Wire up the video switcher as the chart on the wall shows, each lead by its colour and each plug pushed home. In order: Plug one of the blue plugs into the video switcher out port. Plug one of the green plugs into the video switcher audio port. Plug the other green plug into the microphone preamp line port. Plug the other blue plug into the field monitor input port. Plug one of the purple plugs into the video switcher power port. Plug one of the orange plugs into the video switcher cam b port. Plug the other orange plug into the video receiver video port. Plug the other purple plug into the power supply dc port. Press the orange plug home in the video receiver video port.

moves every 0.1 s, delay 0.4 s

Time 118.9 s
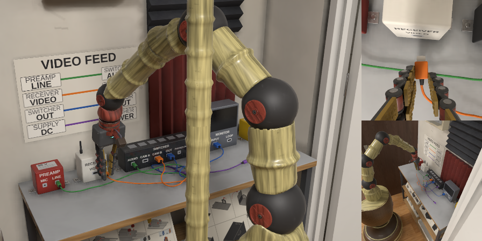C521 R438663561487597519582499558019e513539489

hold
hold
hold
R501498500
R500498501
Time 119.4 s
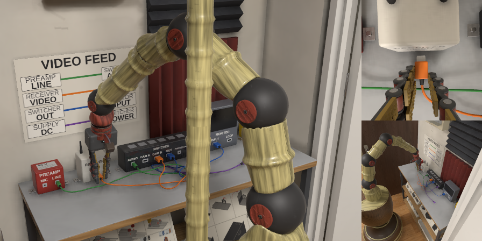C521 R434668564488597520586500551019e508543492

R499498502500501500500
R498498502
R498498502
R499498503
R499498504
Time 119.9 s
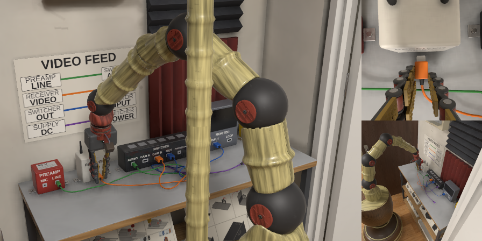C521 R433668565488597520586500551019e508543493

R498498504
R497499505
R497499506
R496499507
R496499508
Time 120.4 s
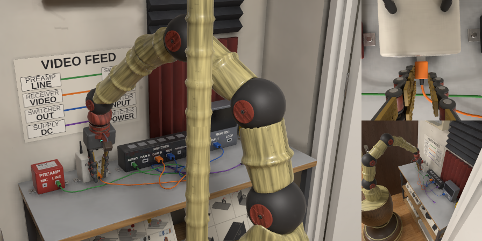C521 R432668566488597520586500551019e507544494

R495499509502500501500
R494499511
R495498510
R501499500500500500500
R501498500502500502500
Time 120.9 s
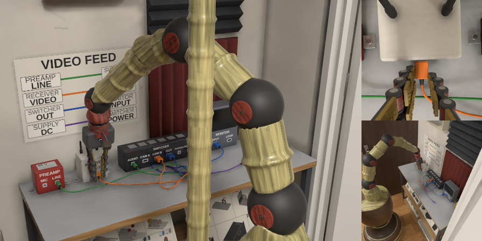C521 R431668568489598519586500551019e505546496

hold
R500498500501501501500
hold
hold
R501498500501500501500
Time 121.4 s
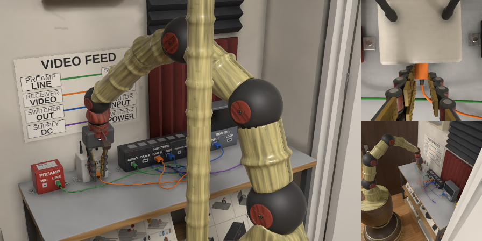C521 R431668568489597520586500551019e505546496

R501498500502500501500
R502497499
hold
hold
hold
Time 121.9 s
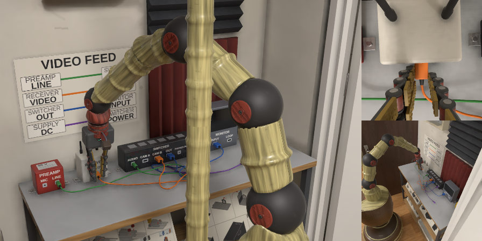C521 R431668568489597520586500551019e506545496

R501497499500500501514
hold
hold
R501497499501501500500
hold
hold
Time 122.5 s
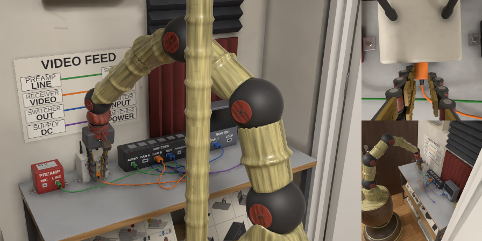C521 R431668568488597520586500551019e506545495

R502499499
hold
R503495497
R507488493
R519481493501503503500
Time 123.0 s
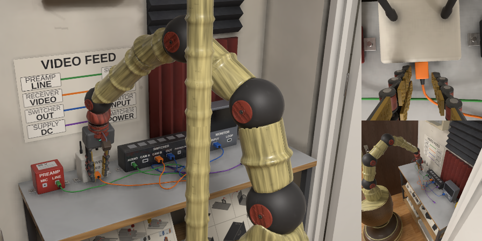C521 R431668568488597521586500550034e506545495

R536477497504508508500
R548480505507512514494
R552486511511514519500
R553494517510515518500
R556498520505516511500
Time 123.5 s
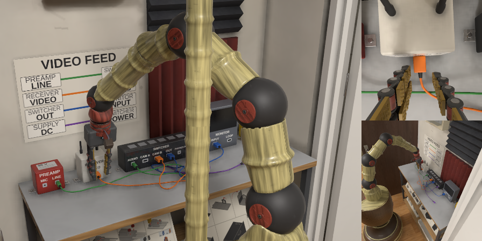C521 R435664566487597522587501549033e510541492

R558499523500518505500
R559499524498519503500
R561498523498518502500
R562498523498518502500
R562498523499519502500
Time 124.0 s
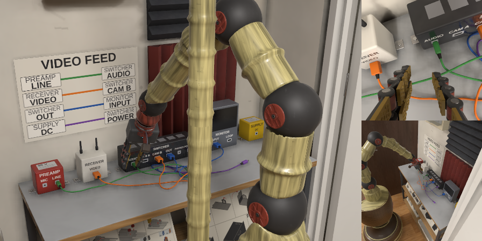C521 R463658572469586541594521527031e532532480

R561498524499519502500
R561498524499519502500
R561499524499519502500
R561499523498519502500
R561498523497519501500
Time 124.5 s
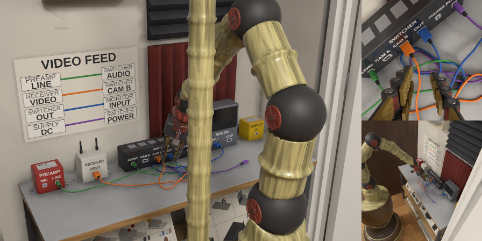C521 R495658584479585547596528493027e542531480

R558498522492518498500
R553500519483518493500
R549502517478518489500
R547504517478517488500
R541509513484515490500
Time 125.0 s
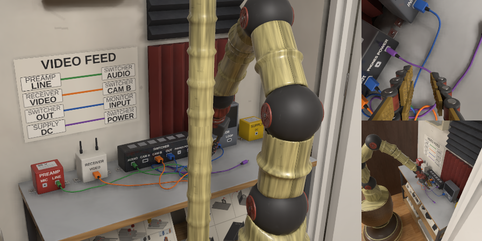C521 R527658596491586550586532461027e548531484

R531515510492511494500
R519515505498506497500
R508510502
R501504500
hold
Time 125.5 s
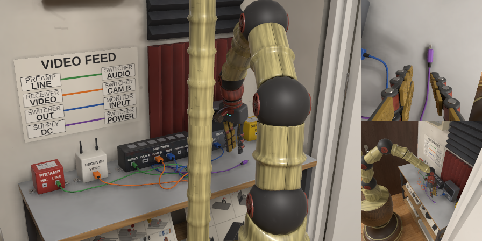C521 R552661605513598518572503430027e550538504

hold
hold
hold
hold
R500499499
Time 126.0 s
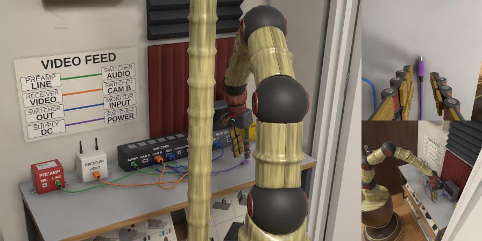C521 R557667606517597515568500427027e551541509

hold
R500499499
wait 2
R500500499500501501500
R500501500498501503500
R501503500497500504500
R501504501497500504500
R501503500498501503500
R501503499498501502500
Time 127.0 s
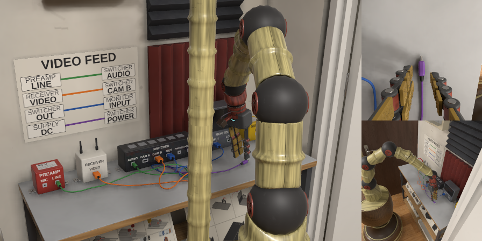C521 R557667606516598515568500426027e551541510

R501503499498500502500
R500504499
R500504499
R500504499
R501503499
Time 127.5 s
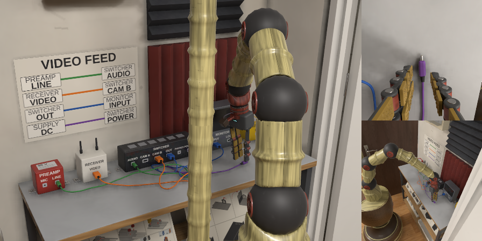C521 R557670607511599510567500426027e553543513

R501503499
R500503499
R500502499
R500502499
R500502499
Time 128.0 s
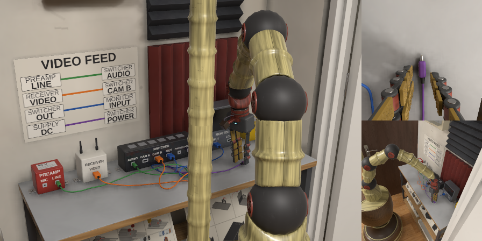C521 R557673607510599509567500426027e553544515

R500498499
hold
hold
hold
hold
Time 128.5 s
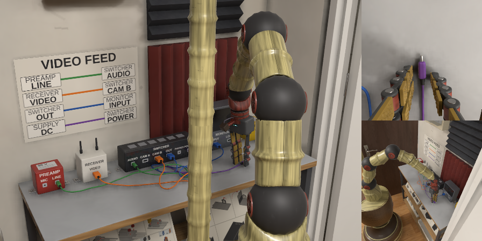C521 R557674607510599509567500426027e553545515

hold
hold
hold
hold
R501499499500500500472
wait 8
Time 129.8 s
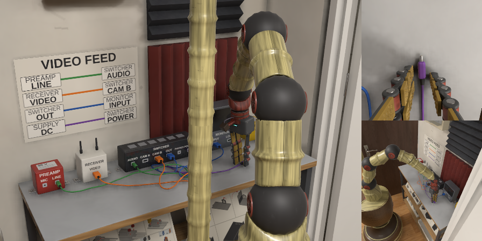C521 R557674607510599509567500426022e553545515

hold
hold
hold
hold
hold
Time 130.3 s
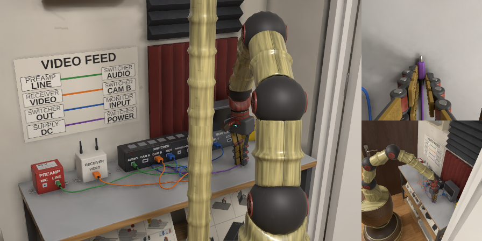C521 R557674607510599509567500426011e553545515

R500493500
R501485500
R505475505503495501500
R511468513508486501500
R517469521514479500500
R518479524520477498500
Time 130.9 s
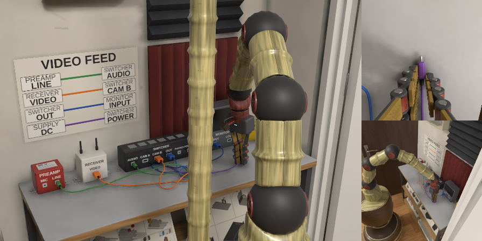C521 R557673607510599509567500426010e553545515

R520488526524476495500
R520492527525475491500
R522495528520475487500
R526497531511474483500
R526500532500473482500
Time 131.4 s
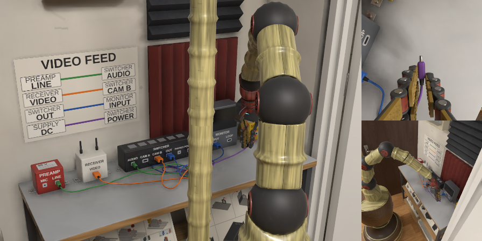C521 R564660617505594534587513452010e557539506

R525501531488474484500
R522502528481476487500
R520502526478478491500
R516505525478480495500
R512509528482480497500
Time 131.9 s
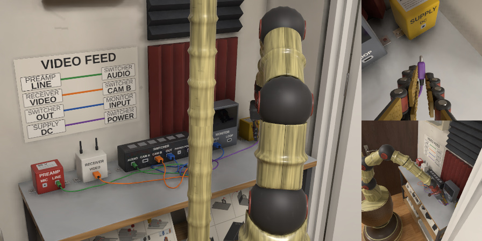C521 R577659633505585553600494501010e562542508

R507514528488482498500
R501516523495488499500
R496513515500494499500
R495506507
R497501502501500500500
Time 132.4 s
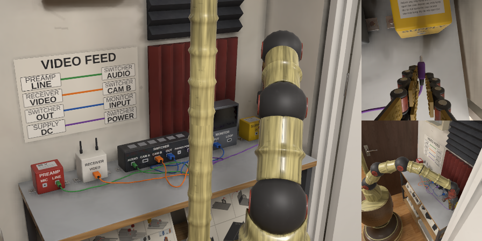C521 R586663648501598519590491543010e569559534

hold
R500500499
hold
hold
hold
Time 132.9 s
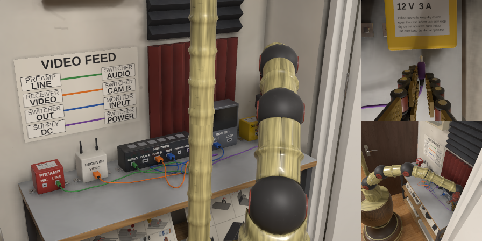C521 R586668654500599516586491551010e570570543

hold
R499498499
R498497499
hold
hold
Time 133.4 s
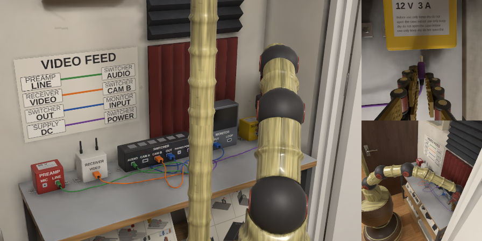C521 R586668654500599516586492551010e570571543

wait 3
R499499500501499500500
R498499502501498500500
R497499503
R496498504
R496498503
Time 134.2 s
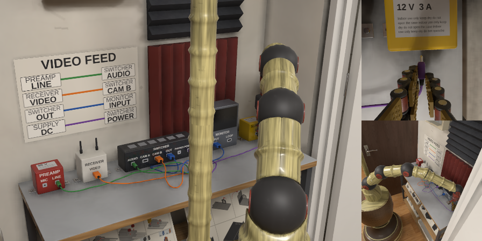C521 R585668654500599516586492551010e570571543

R497497503
R497497503
R496498505
R495498506
R495498507
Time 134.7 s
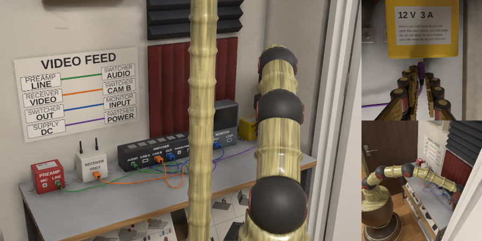C521 R584668657500599517585491552010e570572544

R494498508
R494498509502499500500
R494498508
R493499510
R492499511
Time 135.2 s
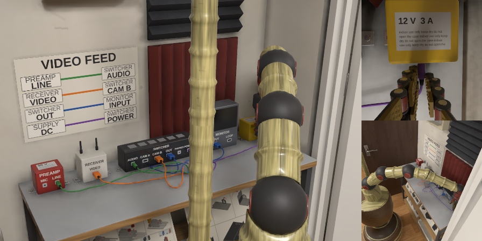C521 R583668658500599516585492552010e569575546

R499499499502500500500
hold
hold
hold
R499498498
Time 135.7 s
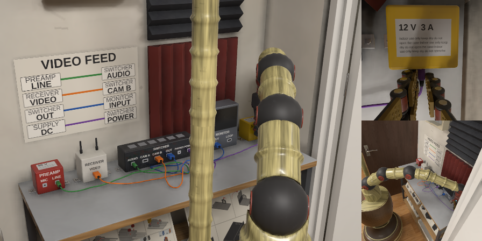C521 R583668659501599514585492553011e569578548

hold
R499498497501500501500
R500498496
hold
hold
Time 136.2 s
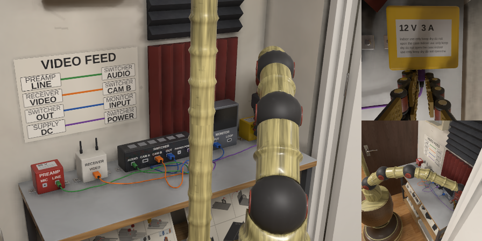C521 R583668659501599516585491553010e569575547

hold
hold
R499497498500500500500
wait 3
R499498498
hold
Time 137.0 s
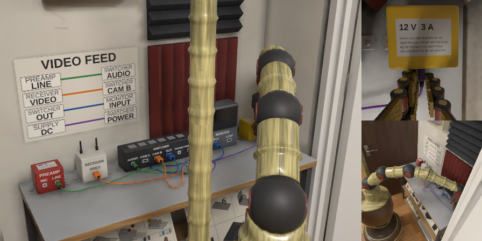C521 R583668659500599517585491552010e569574546

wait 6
R499498499500500500514
hold
hold
hold
hold
R500498498
R500497497
R502491493
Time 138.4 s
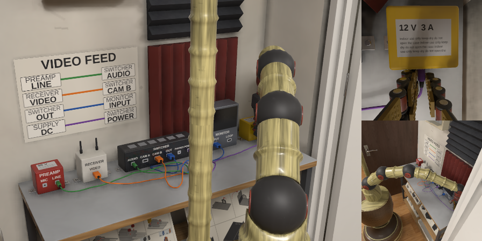C521 R582668659500599517585491552015e569574546

R502483488501499500500
R495475481506499499500
R486471475511500499510
R478474473517500498500
R474483476522500498500
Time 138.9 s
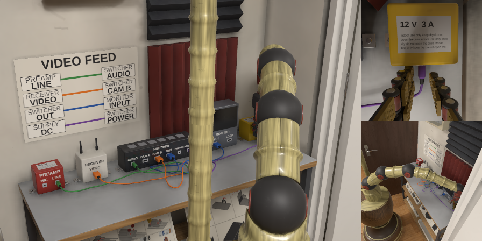C521 R583667658500598517585491552024e569573545

R470491478524500499500
R461494475520500501500
R452496471514499503500
R447497469507499504500
R447497468502499505500
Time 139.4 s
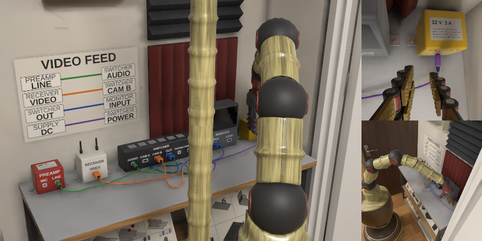C521 R573656646503589545584473547026e563550523

R447497468499498505500
R446498467498498506500
R446498467497498506500
R446498468497498506500
R446498468496498506500
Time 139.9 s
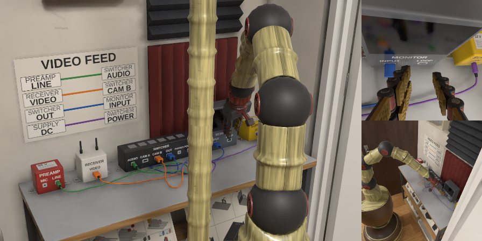C521 R547654631498579561585470542034e553540504

R446498467496498506500
R446498467496498505500
R446498468496498506500
R446498468496497506500
R446498467497497506500
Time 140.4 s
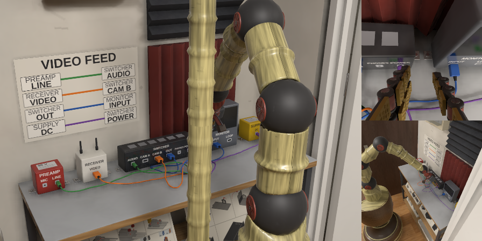C521 R518654614488581558587480546034e546535494

R446498467497498506500
R446498467496498506500
R445498468496498506500
R445498468496498506500
R446498467496498506500
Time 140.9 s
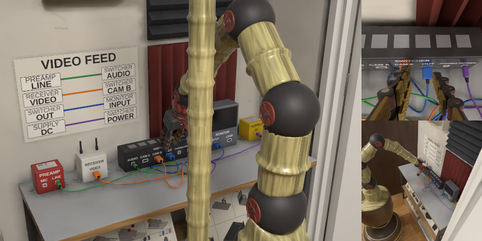C521 R488654597478582553586491550034e539533486

R447498467494498505500
R448500468490498499500
R450503470486499493500
R454510474485500487500
R462517480486501485500
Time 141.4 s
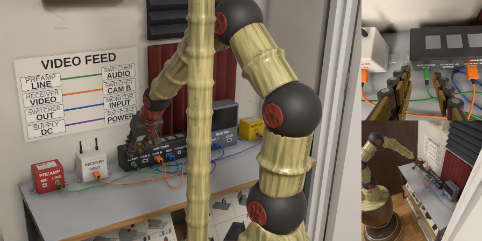C521 R459654580468582547585503552034e532533482

R473524488490501489500
R483527495495500495500
R493522499
R498514500
R500507500
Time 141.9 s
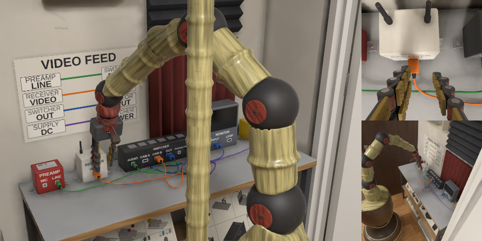C521 R435660567484595527586500551034e515539488

R500502500
R500500500
hold
hold
hold
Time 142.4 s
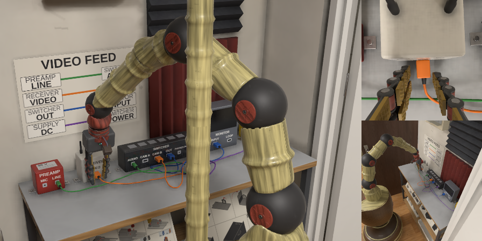C521 R431670567486596524586499551034e507545493

hold
hold
R502498500
R503498500
hold
R502498499
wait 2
R501498500500500500465
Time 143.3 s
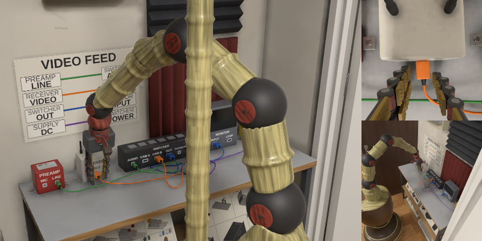C521 R431670567486596524586499551034e507545494

hold
hold
hold
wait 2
R501498499
hold
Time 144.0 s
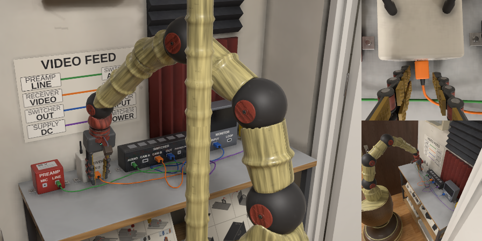C521 R431670568486596524586499551033e507545494

hold
hold
hold
hold
R501498499499500500500
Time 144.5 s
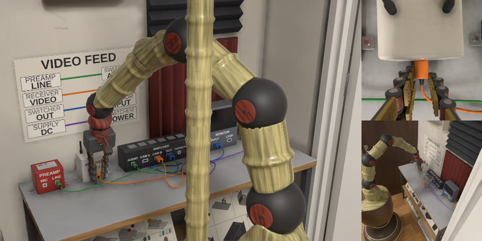C521 R432670568486596524586499551020e507545494

R501497499497500498500
R500496500496500498500
R499497502498500499500
R498498503
R497498505
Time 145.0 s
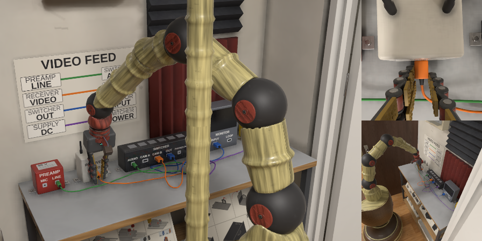C521 R431670568487596523586499551019e507545494

R496498506
R496498508
R500499500500500500500
R500498500501500501500
hold
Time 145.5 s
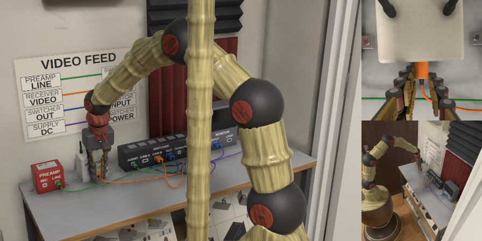C521 R431670568490598519586499551019e505547496

hold
hold
hold
R501498500
R501498499
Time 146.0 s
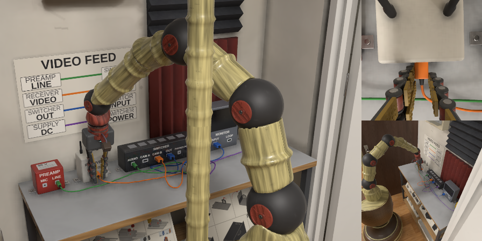C521 R431670568490598519586499551019e505547496

hold
hold
hold
R501498499500500501514
hold
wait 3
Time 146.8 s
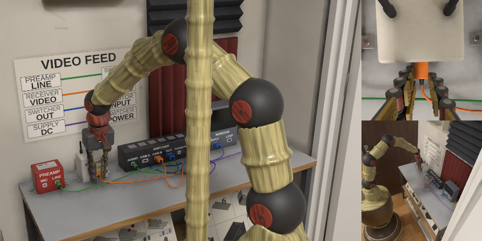C521 R431670568489598519586499551019e505546496

hold
hold
hold
R502494498
R504487495501500500500
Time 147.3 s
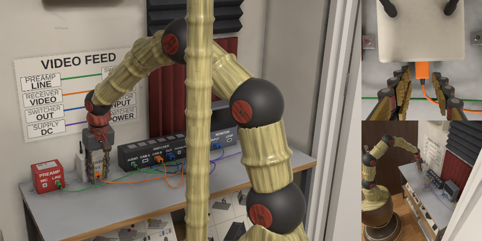C521 R431670568489597519586500551033e506546495

R508475489502500502500
R512462481503500505500
R515455475505500508526
R517455473507499511500
R516462475507499512500
R512471480506499510500
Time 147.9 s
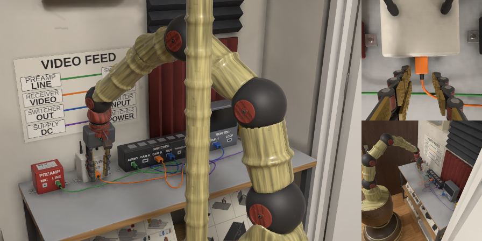C521 R433665566488597521586500551033e509543492

R507481487505500507500
R504490493503500504500
R503495497
hold
hold
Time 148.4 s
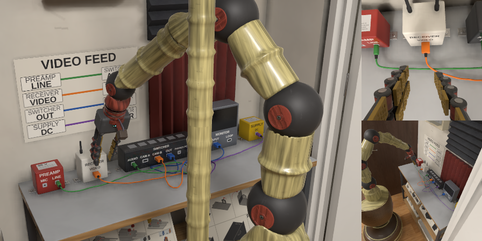C521 R440644553470590532584510553044e530529472

hold
hold
hold
hold
R501498499
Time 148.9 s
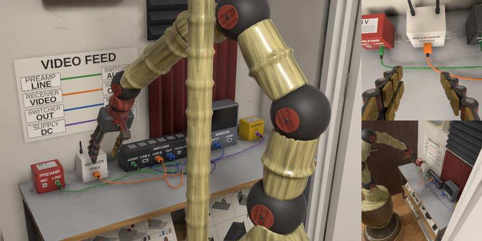C521 R441642551467588535584511553059e533528469

hold
hold
hold
hold
hold
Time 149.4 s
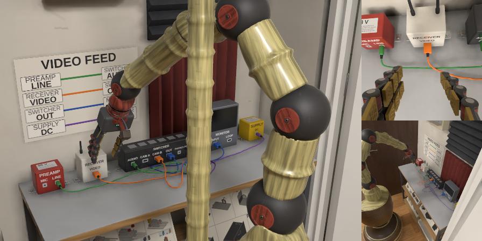C521 R441642551467588534584511553059e533528469

hold
